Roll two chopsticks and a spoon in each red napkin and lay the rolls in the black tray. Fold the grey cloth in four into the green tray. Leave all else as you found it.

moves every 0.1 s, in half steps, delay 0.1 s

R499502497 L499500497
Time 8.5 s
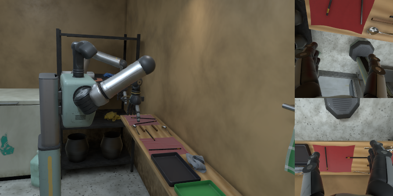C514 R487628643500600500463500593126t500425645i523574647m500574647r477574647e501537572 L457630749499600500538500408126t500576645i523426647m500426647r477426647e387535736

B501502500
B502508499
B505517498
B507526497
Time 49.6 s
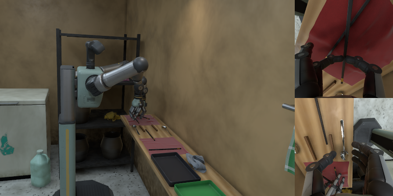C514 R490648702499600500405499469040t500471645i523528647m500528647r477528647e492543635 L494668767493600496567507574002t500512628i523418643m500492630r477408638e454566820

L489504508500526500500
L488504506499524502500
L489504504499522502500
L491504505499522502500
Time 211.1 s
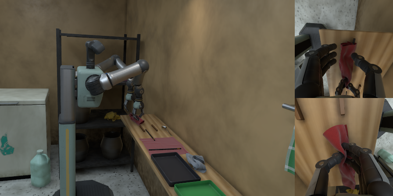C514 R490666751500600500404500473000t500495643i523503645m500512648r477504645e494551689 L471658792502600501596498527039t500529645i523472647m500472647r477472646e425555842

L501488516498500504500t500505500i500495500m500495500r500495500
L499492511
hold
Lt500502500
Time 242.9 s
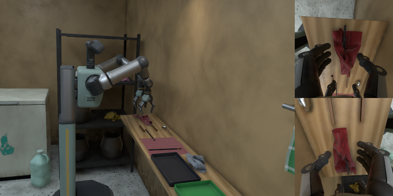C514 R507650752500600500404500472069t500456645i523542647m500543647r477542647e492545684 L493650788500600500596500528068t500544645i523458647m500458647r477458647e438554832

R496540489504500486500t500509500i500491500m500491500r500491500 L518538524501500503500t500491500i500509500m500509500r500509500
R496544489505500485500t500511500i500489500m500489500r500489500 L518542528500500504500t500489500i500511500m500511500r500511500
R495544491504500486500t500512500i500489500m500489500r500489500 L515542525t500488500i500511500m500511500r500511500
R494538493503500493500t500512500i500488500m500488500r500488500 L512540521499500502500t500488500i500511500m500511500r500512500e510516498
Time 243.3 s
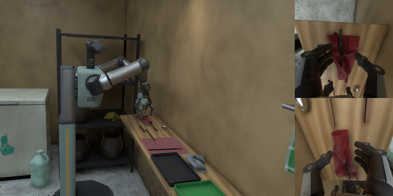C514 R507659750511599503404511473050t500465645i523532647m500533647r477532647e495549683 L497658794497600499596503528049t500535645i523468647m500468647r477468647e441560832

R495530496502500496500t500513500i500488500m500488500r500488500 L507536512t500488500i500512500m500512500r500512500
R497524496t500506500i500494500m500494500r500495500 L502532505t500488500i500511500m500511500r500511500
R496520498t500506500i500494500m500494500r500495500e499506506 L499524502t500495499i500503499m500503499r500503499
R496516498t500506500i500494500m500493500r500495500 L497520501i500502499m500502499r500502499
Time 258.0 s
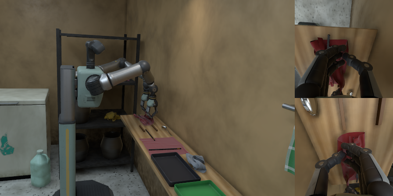C514 R519659750500600500403500476000t500495643i523502644m500511647r477503644e495553686 L505661799500600500596500528000t500506643i523497644m500489647r477498644e443561830

R530500507501498494500 L523498507503500495500
R526500506503498495500 L520500505503500495500
R520502505502496496500 L515502505
R512500503 L508500502501500498500
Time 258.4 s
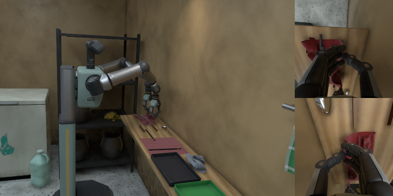C514 R527659753504600502404505473000t500495643i523502644m500511647r477503644e495554689 L511660801504600502596496527000t500506643i523497644m500489647r477498644e445560828

R502500501501500498500
hold
hold
hold
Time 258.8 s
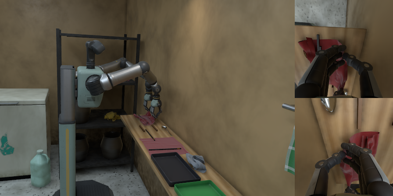C514 R528659753505600502404506473000t500495643i523502644m500511647r477503644e495554689 L512660801505600502596495527000t500506643i523497644m500489647r477498644e445560828

hold
L498502499
hold
hold
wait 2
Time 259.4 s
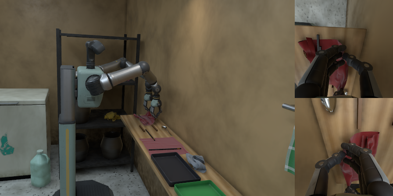C514 R528659753505600502404506473000t500495643i523502644m500511647r477503644e495554689 L512660801505600502596495527000t500506643i523497644m500489647r477498644e445560828

hold
hold
hold
hold
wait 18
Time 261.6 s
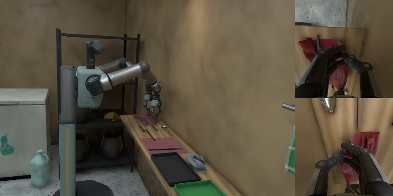C514 R528659753505600502404506473000t500495643i523502644m500511647r477503644e495554689 L512660801505600502596495527000t500506643i523497644m500489647r477498644e445560828

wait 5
R495500496 L495500497
R482498491499500502500 L479498492499500502500
R464494487497500505500 L462494487498500504500
R450492485497500505500 L449492482497500505500
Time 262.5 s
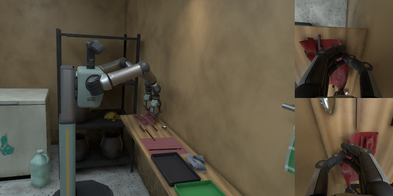C514 R526659752505600501404505473000t500495643i523502644m500511647r477503644e495554688 L510660801504600501596496528000t500506643i523497644m500489647r477498644e444560829

R443494480499500506500 L441492479497500505500
R445496481 L443494480
R447498481 L447498481501500503500
R450502483499500502500 L449504482
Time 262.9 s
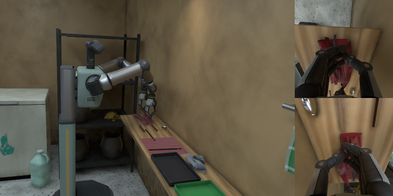C514 R515658749501600501404501473000t500495643i523502644m500511647r477503644e495551683 L499658797501600500596499527000t500506643i523497644m500489647r477498644e439559833

R450508483 L449508482499500502500e480496515
R452510484 L450508483
R455510483 L454510485
R462512487 L460512486
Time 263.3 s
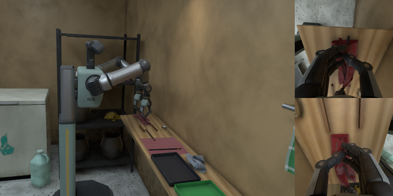C514 R504659746500600500404500473000t500495643i523502644m500511647r477503644e496550679 L488659793500600500596500528000t500506643i523497644m500489647r477498644e435559837

R466516488 L464514487
R470520488 L468518489
R472522489 L470522488
R472524489 L470524488
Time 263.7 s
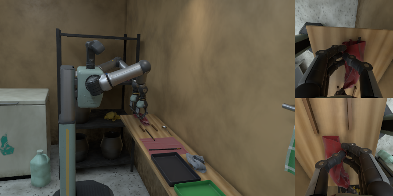C514 R497662743500600500404500473000t500495643i523502644m500511647r477503644e497551678 L480662791500600500596500527000t500505643i523497644m500489647r477498644e433561839

R474524490 L471524491
R477522492 L477520493
R483518494 L481518493
R488510497 L489510495
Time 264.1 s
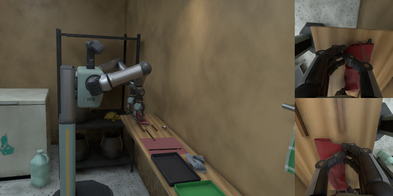C514 R491667741500600500404500473000t500495643i523502644m500511647r477503644e498554678 L474667789500600500596500527000t500506643i523497644m500489647r477498644e432564840

R495504497 L495504497
hold
hold
hold
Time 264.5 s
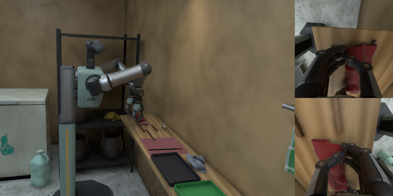C514 R490668741500600500404500473000t500495643i523502644m500511647r477503644e498555678 L473668789500600500596500527000t500506643i523497644m500489647r477498644e432564841

hold
hold
hold
hold
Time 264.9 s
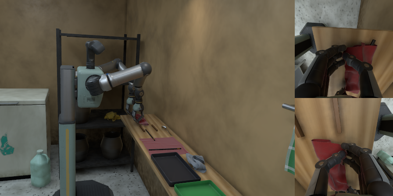C514 R490668741500600500404500473000t500495643i523502644m500511647r477503644e498555678 L473668789500600500596500527000t500505643i523497644m500489647r477498644e432564841

hold
hold
hold
hold
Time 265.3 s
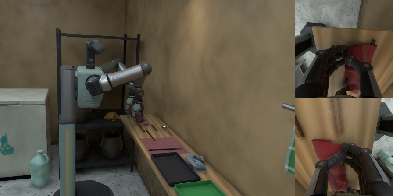C514 R490668741500600500404500473000t500495643i523502644m500511647r477503644e498555678 L473668789500600500596500527000t500505643i523497644m500489647r477498644e432564841

hold
hold
hold
hold
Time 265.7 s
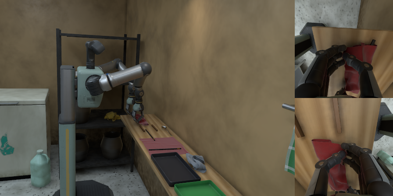C514 R490668741500600500404500473000t500495643i523502644m500511647r477503644e498555678 L473668789500600500596500527000t500505643i523497644m500489647r477498644e432564841

hold
hold
hold
hold
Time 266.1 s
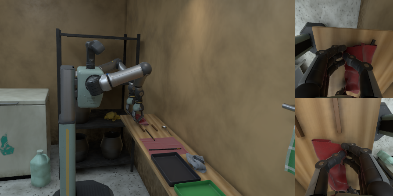C514 R490668741500600500404500473000t500495643i523502644m500511647r477503644e498555678 L473668789500600500596500527000t500505643i523497644m500489647r477498644e432564841

hold
R495504497 L495502496
R491506496 L491504496
R486506493 L489506495
R483506494 L487508494
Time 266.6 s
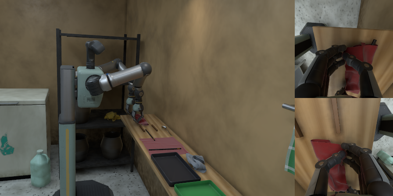C514 R489668741500600500404500473000t500495643i523502644m500511647r477503644e498555679 L472669788500600500596500527000t500505643i523497644m500489647r477498644e432564841

R483506494 L486508496
R483506494 L486508496e501496498
R483506494 L485508495
R484508492 L487506494
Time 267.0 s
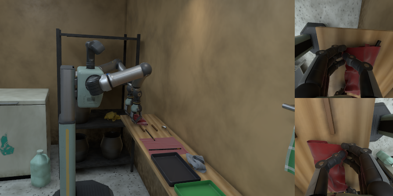C514 R486669740500600500404500473000t500495643i523502644m500511647r477503644e499556679 L469670788500600500596500527000t500506643i523497644m500489647r477498644e432565841

R486506493 L489506495
R489504495 L491506496
R493504497 L493504497
hold
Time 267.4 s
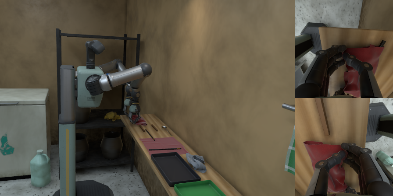C514 R483670739500600500404500473000t500495643i523502644m500511647r477503644e499556679 L467671787500600500596500527000t500506643i523497644m500489647r477498644e432565841

hold
hold
hold
hold
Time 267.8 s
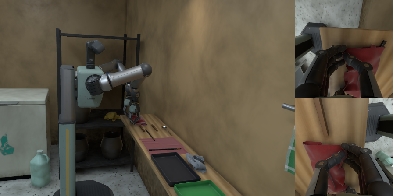C514 R483671738500600500404500473000t500495643i523502644m500511647r477503644e499556679 L467671787500600500596500527000t500506643i523497644m500489647r477497644e432565841

Rt500505498i500501501r500500501 Lt500495498i500499501r500499501
Rt500501500i500503502m500495499r500503502 Lt500499500i500497502m500505499r500497502
Rt500494501i500508502m500500499r500507502 Lt500506501i500492502m500500499r500492502
Rt500492502i500509502m500501500r500508502 L496500498t500508502i500492502m500498499r500491502
Rt500491502m500502499 Lt500509502
R496500498t500495502 Lt500505501
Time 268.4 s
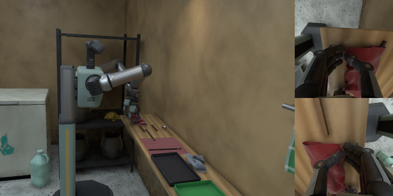C514 R483671738500600500404500473003t500490644i523510646m500511647r477510646e499556679 L467671787500600500596500527004t500511644i523490646m500489646r477490646e432565841

Rt500498501m500501500r500502500
Li500499500
Rt500498500i500502500m500502500r500503500 Lt500502500i500497500m500498500r500498500
Rr500502500
L497502496r500498500
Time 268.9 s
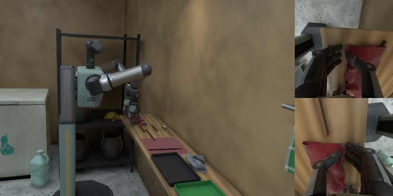C514 R483670738500600500404500473010t500485645i523513647m500513646r477513647e499556679 L467671787500600500596500527011t500515645i523487647m500486646r477487647e431565841

hold
Rt500498500i500503500m500502500r500502500 Lt500503500i500497500m500497500r500497500
hold
Ri500502500r500502500 Li500498500
